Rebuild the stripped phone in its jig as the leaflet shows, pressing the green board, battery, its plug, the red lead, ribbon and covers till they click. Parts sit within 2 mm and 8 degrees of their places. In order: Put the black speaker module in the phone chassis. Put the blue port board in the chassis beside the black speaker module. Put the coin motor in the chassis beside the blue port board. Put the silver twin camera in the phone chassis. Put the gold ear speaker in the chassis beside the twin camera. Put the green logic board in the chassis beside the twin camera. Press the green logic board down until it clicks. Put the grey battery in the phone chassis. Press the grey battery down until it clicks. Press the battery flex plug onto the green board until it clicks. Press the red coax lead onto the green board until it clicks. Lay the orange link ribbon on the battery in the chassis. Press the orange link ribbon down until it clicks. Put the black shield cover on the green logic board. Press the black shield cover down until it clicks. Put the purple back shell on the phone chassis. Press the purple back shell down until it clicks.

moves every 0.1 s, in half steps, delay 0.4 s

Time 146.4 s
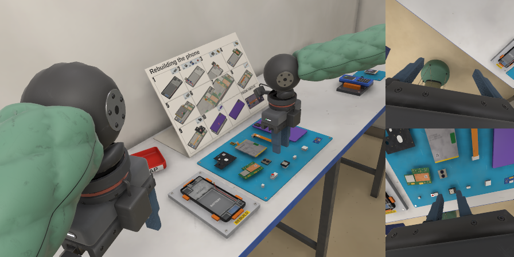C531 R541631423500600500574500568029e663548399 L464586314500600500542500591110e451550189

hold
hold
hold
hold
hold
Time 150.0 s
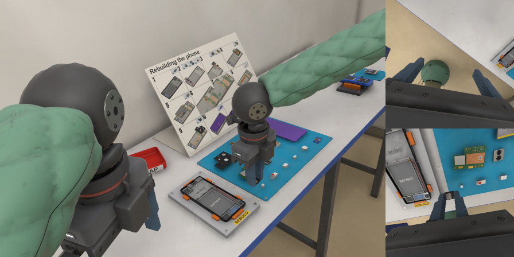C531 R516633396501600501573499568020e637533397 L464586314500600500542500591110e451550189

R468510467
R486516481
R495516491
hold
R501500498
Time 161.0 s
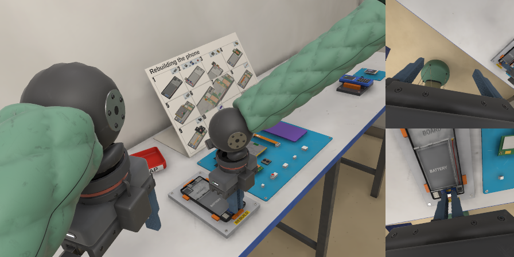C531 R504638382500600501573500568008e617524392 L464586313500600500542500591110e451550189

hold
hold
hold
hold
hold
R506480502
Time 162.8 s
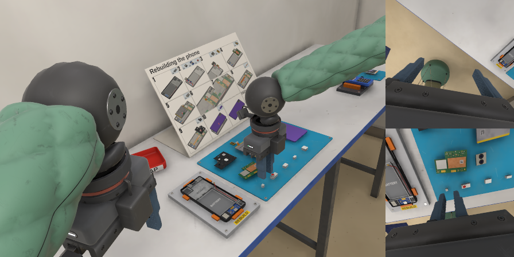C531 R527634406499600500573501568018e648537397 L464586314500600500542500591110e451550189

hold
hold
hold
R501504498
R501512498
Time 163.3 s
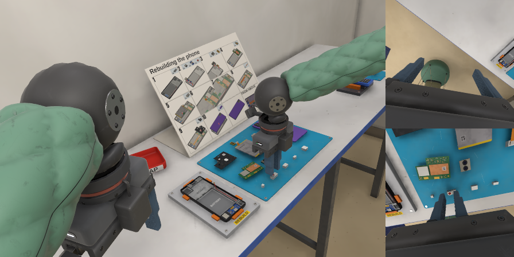C531 R532638412500600500574500568018e652541398 L464586314500600500542500591110e451550189

R501514498
R501510498
hold
R502498496
R502496496500500500490
hold
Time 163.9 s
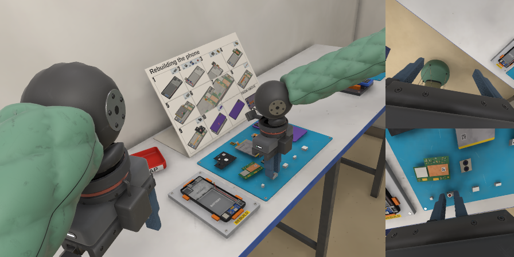C531 R532640412500600500574500567018e651542399 L464586314500600500542500591110e451550189

hold
hold
hold
hold
hold
hold
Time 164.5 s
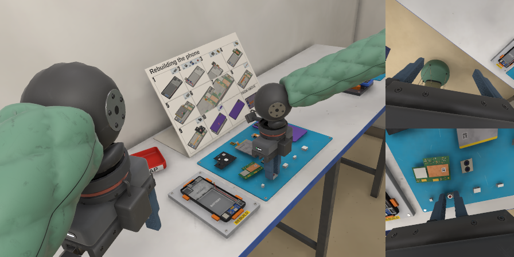C531 R532641412500600500574500567018e651542399 L464586313500600500542500591110e451550189

R502478496
R497460492
R477452473
R452460449
R430476429
R420490418500498500500
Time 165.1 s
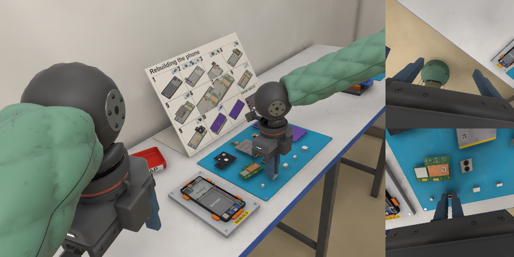C531 R532639412500600500574500567009e651542399 L464586314500600500542500591110e451550189

R426498423
R439498435
R455504453
R469510465
R484516480
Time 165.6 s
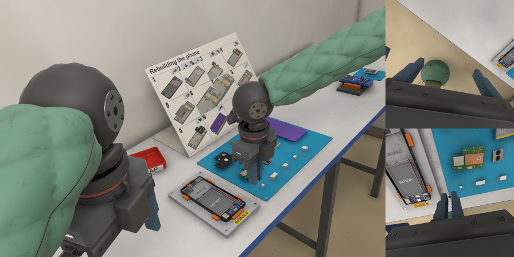C531 R517633397500600500573500568009e637531396 L464586313500600500542500591110e451550189

R495514491
R499508497
hold
hold
hold
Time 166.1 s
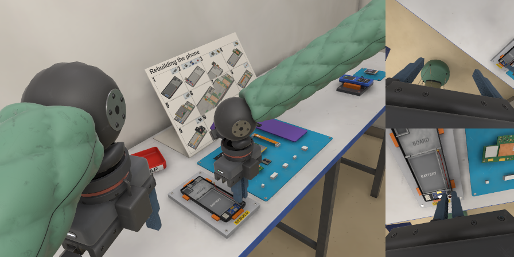C531 R507636388500600500573500568009e623527394 L464586314500600500542500591110e451549189

R503500497
R503502499
R501504498
R501504498
hold
hold
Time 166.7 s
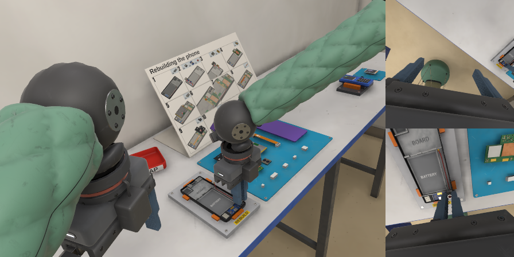C531 R507638388500600500573500568009e622527394 L464586313500600500542500591110e451550189

hold
R502496496500500500505
hold
R501496498
hold
hold
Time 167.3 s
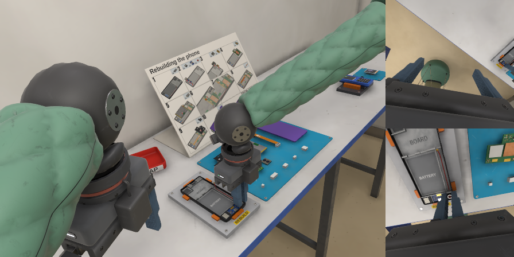C531 R507639388500600500573500568009e622528394 L464586314500600500542500591110e451550189

hold
R504480502
R511466511
R528468542
R549482575500500500515
R562490600
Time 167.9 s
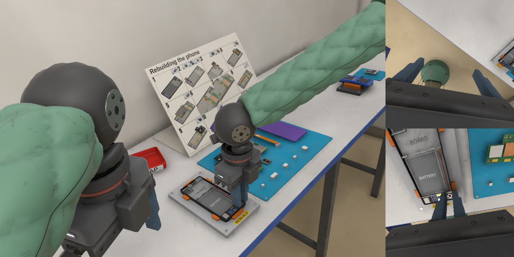C531 R507639388500600500573500568014e622528394 L464586314500600500542500591110e451550189

R567494609e554538516
R564496605
R560496595503500499500
R549496579
R541500563
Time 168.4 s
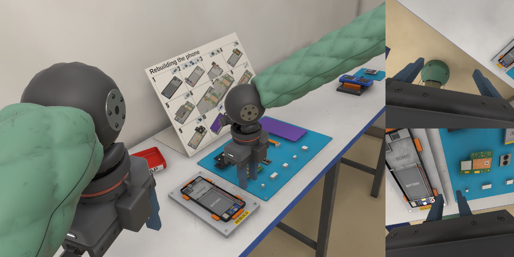C531 R516634402500600499573501568029e635532397 L464586314500600500542500591110e451550189

R529512545
R521522528
R510522513
R504516502
hold
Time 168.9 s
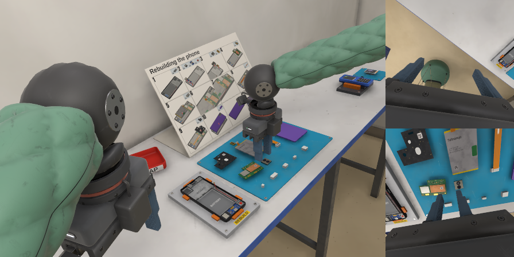C531 R529634425500600500573501568029e648541399 L464586313500600500542500591110e451550189

hold
hold
hold
R503504499
R503512499500498500500
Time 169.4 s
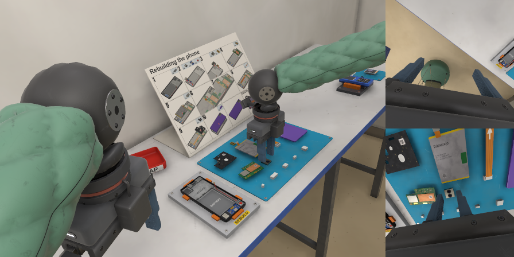C531 R532639429500600500573500568029e649544400 L464586314500600500542500591110e451550189

R501514498
R501510498
hold
hold
R502496496502500501489
hold
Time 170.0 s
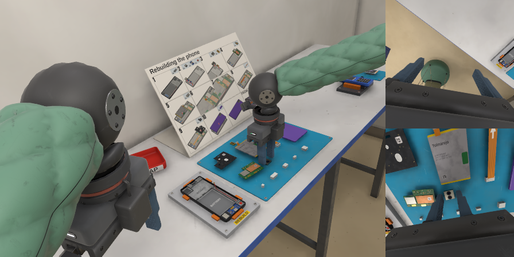C531 R532642429500600500573500569029e649545401 L464586314500600500542500591110e451550189

hold
hold
hold
hold
R503480497
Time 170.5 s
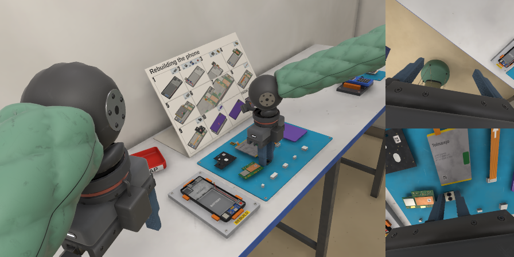C531 R532643429500600501573500569021e649545401 L464586313500600500542500591110e451550189

R500464496
R489448491
R470446483
R437462469
R406484456
R386496447
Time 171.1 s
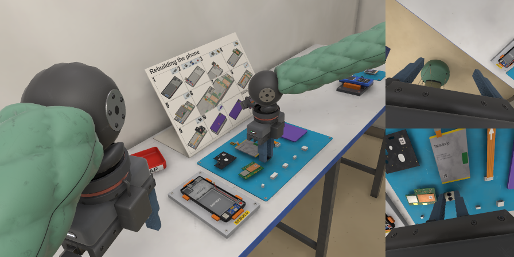C531 R531639429500600500573500569021e649544400 L464586314500600500542500591110e451550189

R384498446500502500500
R388496446
R392494448
R397494450
R408496457
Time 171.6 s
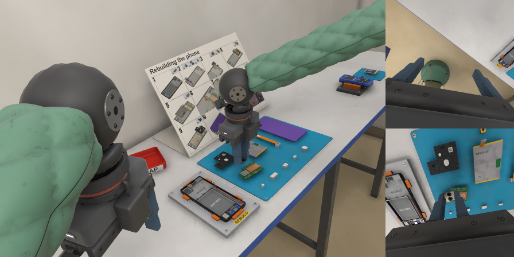C531 R510633420501600501573499569021e631534398 L464586314500600500542500591110e451550189

R422496463
R437498469
R454506476
R469512485
R486516492
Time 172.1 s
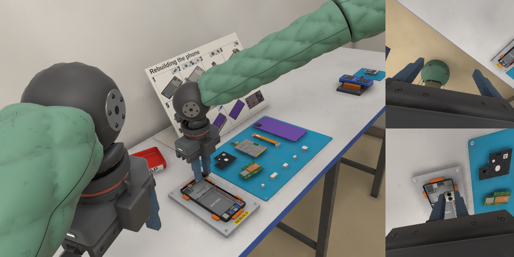C531 R484633408501600500573499568021e603529393 L464586313500600500542500591110e451549189

R495512496
hold
hold
hold
hold
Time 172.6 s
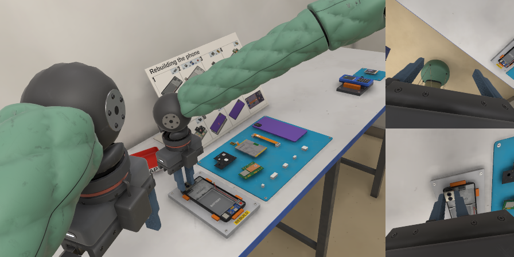C531 R474637404500600500573500568021e591530390 L464586314500600500542500591110e451549189

hold
R503498499
hold
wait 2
R502498496
R502500496
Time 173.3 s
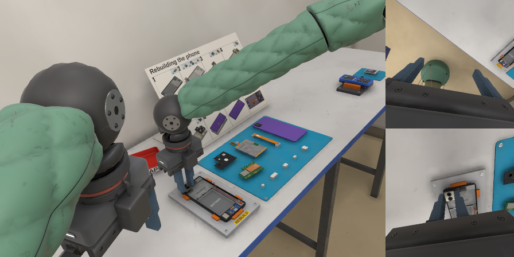C531 R474637404500600500573500568021e591530390 L464586313500600500542500591110e451549189

R501502498
R503504499
hold
hold
hold
R499494497
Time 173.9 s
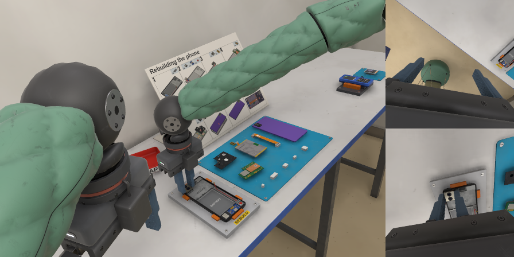C531 R474638404500600500573500568021e591531390 L464586313500600500542500591110e451549189

hold
hold
R502498496
hold
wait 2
R501496498500500500505
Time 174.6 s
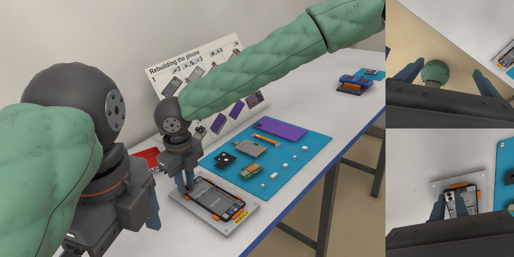C531 R474639404500600500573500568021e591531390 L464586314500600500542500591110e451549189

hold
hold
hold
hold
hold
R504480502
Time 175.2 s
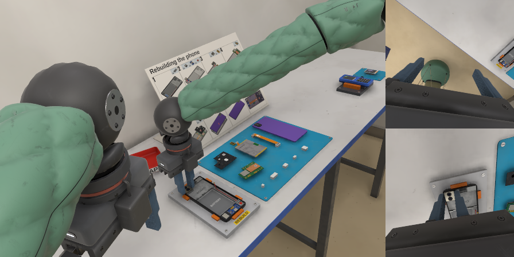C531 R474639404500600500573500568026e591531390 L464586314500600500542500591110e451549189

R512466512
R534466543
R557480576500498500492e535520519
R573490600e546528526
R580494610500498500500e548536529
R580496610500496500500e545538528
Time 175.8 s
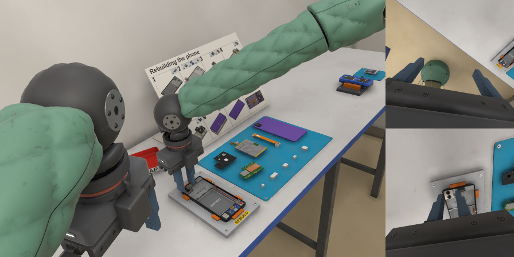C531 R475636405500600500573500568026e592530390 L464586314500600500542500591110e451549189

R579496612
R574494603
R570496595503498499500
R560496580
R549500564502498501500
